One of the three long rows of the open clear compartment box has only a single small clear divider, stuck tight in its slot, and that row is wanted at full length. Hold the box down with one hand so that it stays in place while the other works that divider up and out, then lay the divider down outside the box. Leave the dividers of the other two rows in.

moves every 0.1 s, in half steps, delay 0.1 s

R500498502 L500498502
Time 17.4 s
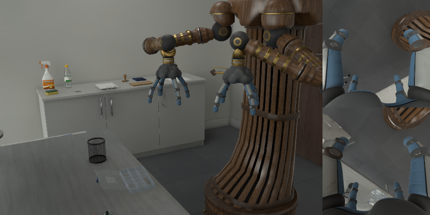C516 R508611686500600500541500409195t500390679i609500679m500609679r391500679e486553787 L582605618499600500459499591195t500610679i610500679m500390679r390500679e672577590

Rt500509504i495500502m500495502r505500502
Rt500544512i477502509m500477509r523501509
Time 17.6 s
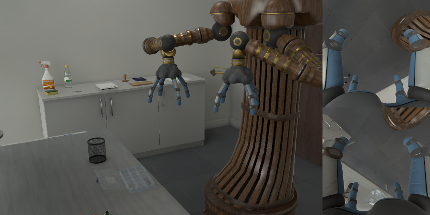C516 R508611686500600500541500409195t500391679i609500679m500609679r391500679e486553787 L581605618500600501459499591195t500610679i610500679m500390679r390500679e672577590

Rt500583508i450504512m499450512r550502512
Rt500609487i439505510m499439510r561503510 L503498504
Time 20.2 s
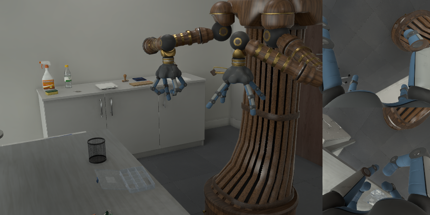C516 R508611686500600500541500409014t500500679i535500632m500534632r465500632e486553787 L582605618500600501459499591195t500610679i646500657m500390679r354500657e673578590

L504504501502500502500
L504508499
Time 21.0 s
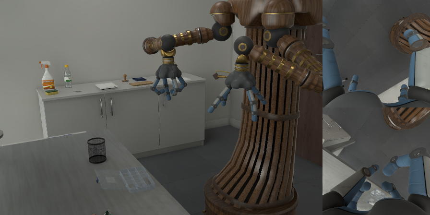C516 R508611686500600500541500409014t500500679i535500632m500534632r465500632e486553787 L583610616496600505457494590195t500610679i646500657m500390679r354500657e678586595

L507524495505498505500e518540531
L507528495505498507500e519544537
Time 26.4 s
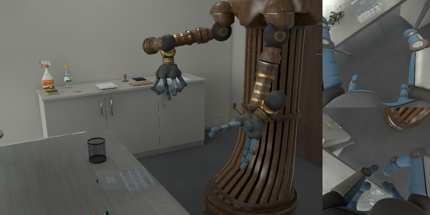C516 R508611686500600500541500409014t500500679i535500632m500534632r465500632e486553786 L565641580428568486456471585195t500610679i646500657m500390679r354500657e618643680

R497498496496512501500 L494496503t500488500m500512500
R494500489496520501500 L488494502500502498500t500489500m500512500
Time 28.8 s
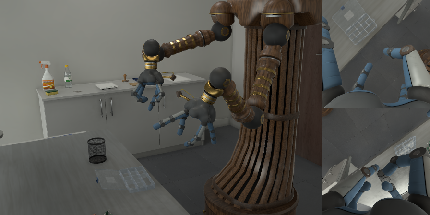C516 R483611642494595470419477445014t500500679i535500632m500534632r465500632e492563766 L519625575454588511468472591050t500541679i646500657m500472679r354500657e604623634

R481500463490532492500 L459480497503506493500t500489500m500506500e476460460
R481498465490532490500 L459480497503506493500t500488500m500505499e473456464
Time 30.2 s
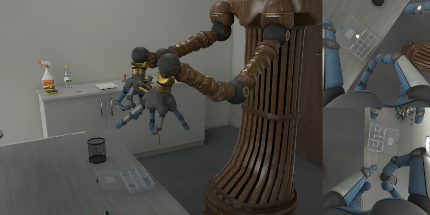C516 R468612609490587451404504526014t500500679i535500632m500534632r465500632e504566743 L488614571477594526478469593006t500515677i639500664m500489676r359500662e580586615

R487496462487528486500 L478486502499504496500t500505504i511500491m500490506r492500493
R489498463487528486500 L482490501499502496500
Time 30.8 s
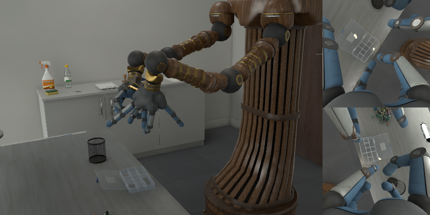C516 R464612595489582443420527554015t500500679i535500632m500534632r465500632e511563732 L481611570481594528480469593011t500516679i643500660m500485679r354500657e573575614

R499496470487526484500 Li501500499
R499496474487528482500
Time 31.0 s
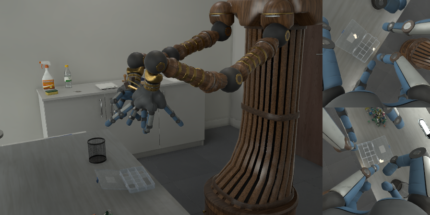C516 R463612589489579440430536562015t500500679i535500632m500534632r465500632e515562727 L481611570482594528480469593012t500516679i646500658m500484679r354500657e573574614

R500498476487526482500
R502496479487526482500
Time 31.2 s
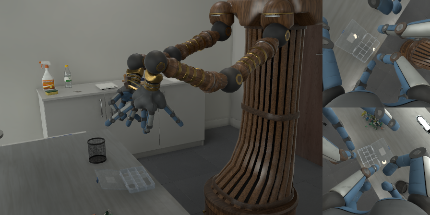C516 R463612586488577438440544567015t500500679i535500632m500534632r465500632e517561724 L481611570481594528480469593012t500516679i646500658m500484679r354500657e573574614

R503496483489526482500
R504498487489522484500
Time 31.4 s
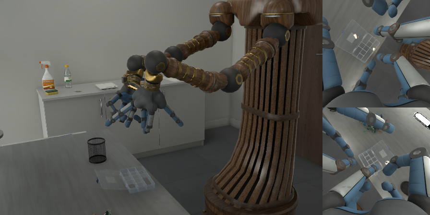C516 R463612583487576436451551570015t500500679i535500632m500534632r465500632e519561722 L481611570481594528480469593012t500516679i646500658m500484679r354500657e573574614

R504498491489518486500
R504498497492514489500
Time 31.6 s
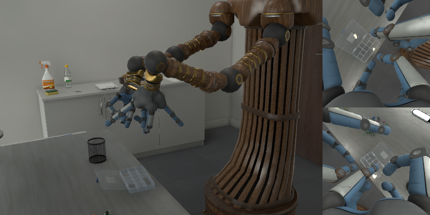C516 R463612581487574434460557572015t500500679i535500632m500534632r465500632e519562722 L481611570481594528480469593012t500516679i646500658m500484679r354500657e573574614

R504496501495508495500
R505496503498504498500
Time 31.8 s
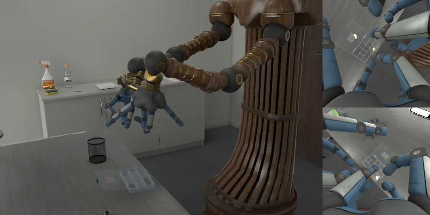C516 R463612580487573433465560572015t500500679i535500632m500534632r465500632e520562722 L481611570481594528480469593012t500516679i646500658m500484679r354500657e573574614

hold
hold
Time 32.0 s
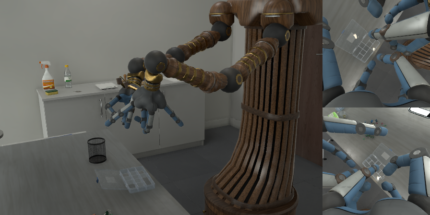C516 R463612580486572432466561572015t500500679i535500632m500534632r465500632e520563722 L481611570481594528480469593012t500516679i646500658m500484679r354500657e573574614

hold
hold
R503496508
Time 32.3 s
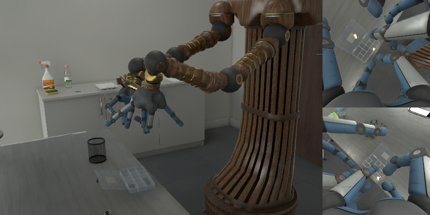C516 R463612580486572432466561572015t500500679i535500632m500534632r465500632e520562722 L481611570481594528480469593012t500516679i646500658m500484679r354500657e573574614

R504494509
R504494511 L503496506
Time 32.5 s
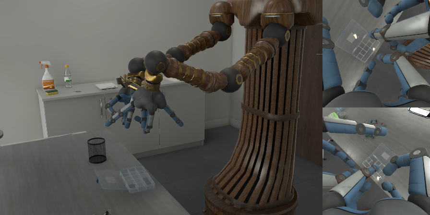C516 R463611580486572432466561572015t500500679i535500632m500534632r465500632e519563722 L481611570481594528480469593012t500516679i646500658m500484679r354500657e573574614

hold
R505498507
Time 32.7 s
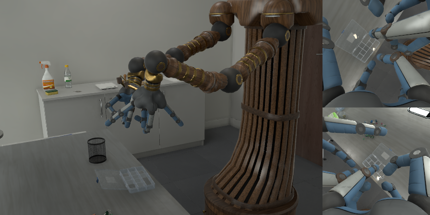C516 R463611581486572432466561572015t500500679i535500632m500534632r465500632e519563723 L481611570481594528480469593012t500516679i646500658m500484679r354500657e573574614

hold
hold
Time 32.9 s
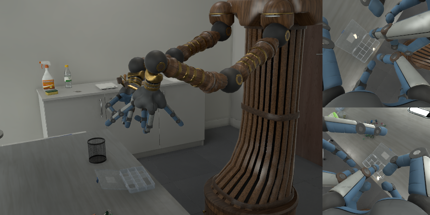C516 R463611581486572432466561572015t500500679i535500632m500534632r465500632e519564723 L481611570481594528480469593012t500516679i646500658m500484679r354500657e573574614

L501498504
R503502506e504492489 L501504504e493490497
R503514506e504504489 L501514504e495502497
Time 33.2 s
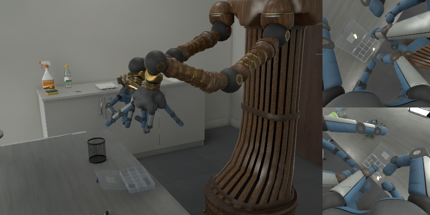C516 R463611581486572432466561572015t500500679i535500632m500534632r465500632e519564723 L481611570481594528480469593012t500516679i646500658m500484679r354500657e573574614

R501526506e508520488 L503526504e493516497
R503536504e510530488 L503538504e494526499
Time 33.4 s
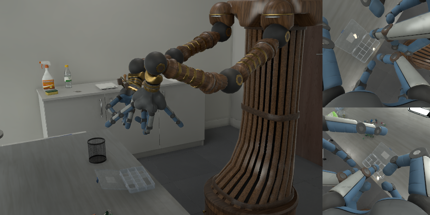C516 R463613581486572433466561572015t500500679i535500632m500534632r465500632e518565724 L481613570482594528480469593012t500516679i646500658m500484679r354500657e573576613

R503546504e512536488 L501546504e494532501
R503548506e512538488 L501548504e494532501
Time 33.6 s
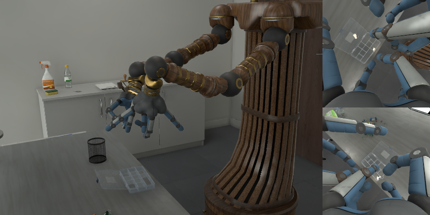C516 R463617581486572432466561572015t500500679i535500632m500534632r465500632e518569724 L481617570482594528480469593012t500516679i646500658m500484679r354500657e573580613

R503538506e508532488 L503538504e494528499
R503536506e508530488 L503536504e496528499
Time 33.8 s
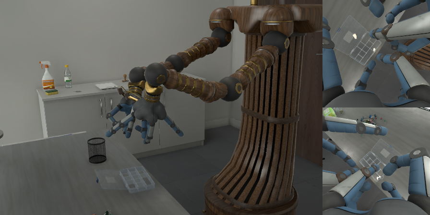C516 R463625581486572432466561572015t500500679i535500632m500534632r465500632e518576724 L481625570482594528480469593012t500516679i646500658m500484679r354500657e573587614

R503534506e508532488 L503534504e494526499
R505536505e510532488 L503536504e494526499
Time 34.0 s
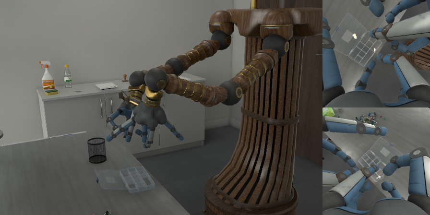C516 R463628581486572432466561572015t500500679i535500632m500534632r465500632e518578724 L481628570482594528480469593012t500516679i646500658m500484679r354500657e573589614

R503534506e510528488 L501534504e494524499
R503532506e510528488 L501532504e494522499
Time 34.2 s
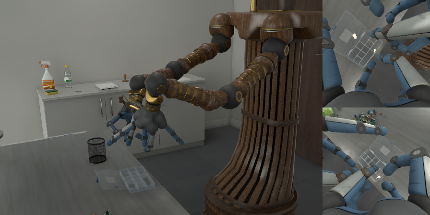C516 R463632581486572432466561572015t500500679i535500632m500534632r465500632e518583724 L481632570482594528480469593012t500516679i646500658m500484679r354500657e573594614

R503528504e508526488 L503528504e493522497
R503534504e508528488 L503534504e494526499
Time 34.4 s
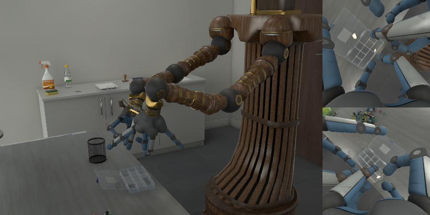C516 R463637581486572432466561572015t500500679i535500632m500534632r465500632e519589723 L481637570482594528480469593012t500516679i646500658m500484679r354500657e573599614

R501534506e508530488 L503536504e494526499
R503532506e508530488 L501532504e494522499
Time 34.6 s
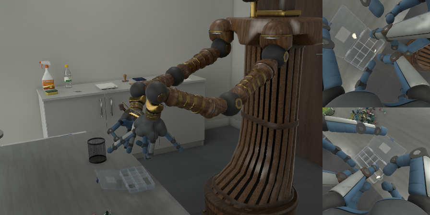C516 R463641581486572432466561572015t500500679i535500632m500534632r465500632e519593723 L481641570482594528480469593012t500516679i646500658m500484679r354500657e573604614

R505530503e508528488 L501530504e493522497
R503534504e508530488 L503534504e494526499
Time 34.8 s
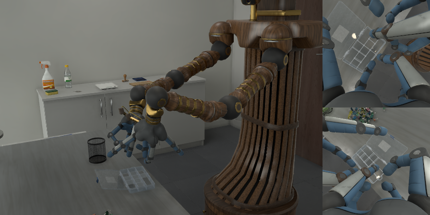C516 R463644581486572432466561572015t500500679i535500632m500534632r465500632e519595723 L481644570482594528480469593012t500516679i646500658m500484679r354500657e573606614

R503534506e508530488 L502536502e494528499
R503534506e506530491 L501534504e494526499
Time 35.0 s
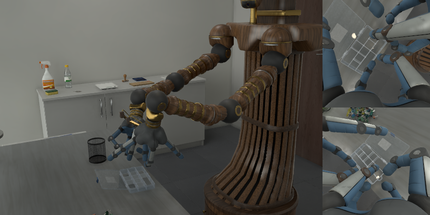C516 R463648581486572432466561572015t500500679i535500632m500534632r465500632e519599723 L481648570482594528480469593012t500516679i646500658m500484679r354500657e573610614

R503530506e506530491 L503530504e494524499
R503524506e506526489 L503522504e493520497
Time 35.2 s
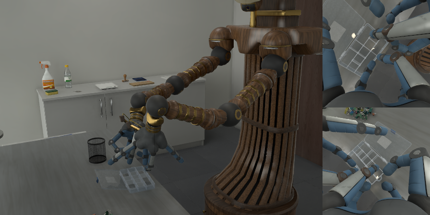C516 R463652581486572432466561572015t500500679i535500632m500534632r465500632e518603723 L481652570482594528480469593012t500516679i646500658m500484679r354500657e573614614

R503512504e506514489 L503512504e493510497
hold
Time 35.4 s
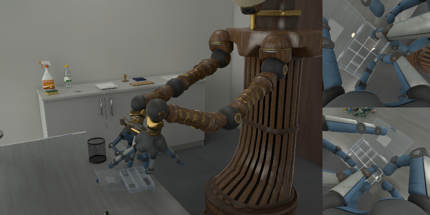C516 R463656581486572432466561572015t500500679i535500632m500534632r465500632e518608724 L481656570482594528480469593012t500516679i646500658m500484679r354500657e573618613

hold
hold
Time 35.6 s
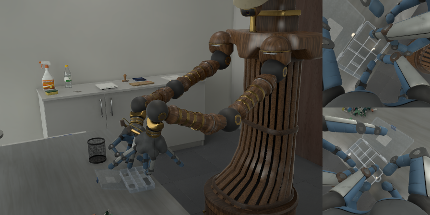C516 R463656581486572432466561572015t500500679i535500632m500534632r465500632e518608724 L481656570482594528480469593012t500516679i646500658m500484679r354500657e573618613

hold
hold
